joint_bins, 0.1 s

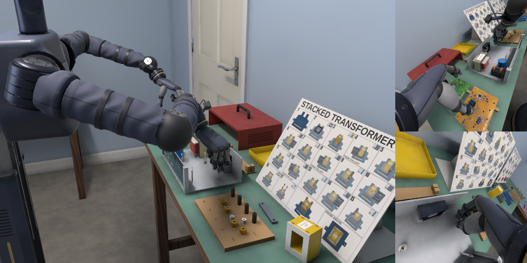R joints 71 23 -90 98 39 -104 118, 543 -106 876, 0 0 -100, 71 -70 0, 3, tips 15 38 124, 24 54 126, 6 56 125, -10 42 58, -21 41 52. L joints 95 83 -113 109 123 -33 -23, 468 299 952, -8 -39 -92, -86 49 -14, 91, tips 15 6 124, 24 -100 125, 6 -100 125, -10 -40 66, -22 -39 59. Torso joints 707. Base. Camera 244 -1076 1397, 22 90 -37, 97 -24 -2

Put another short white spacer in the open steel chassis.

126 127 127 126 126 131 129 0 128 128 128 128 128 128 128 128 128 128 128 128 128 128 128 128 128 128 128 128 128 128 241 128 128 128 128 128 128 128 128 128 128 128 128 128 128 128 128 128 128 128
